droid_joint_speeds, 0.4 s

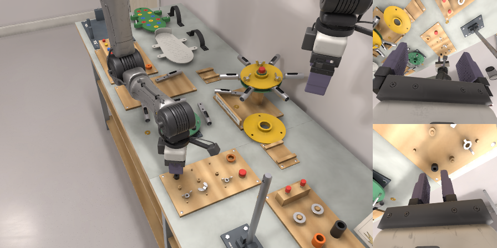R joints -5 -3 17 106 -2 -101 -55, 350 -323 67, -1 -1 -100, 62 -79 0, 24. L joints 73 -10 -65 57 60 -103 80, 579 -120 375, 0 0 -100, 36 -93 0, 94. Torso joints 505. Base. Camera 755 -727 756, -49 54 -68, 74 68 0

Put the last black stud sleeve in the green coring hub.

[-0.01, -0.03, 0.04, -0.23, 0.00, 0.25, -0.04, 0.74, 0.00, 0.00, 0.00, 0.00, 0.00, 0.00, 0.00, 0.00, 0.000, 0.000, 0.000, 0.000]
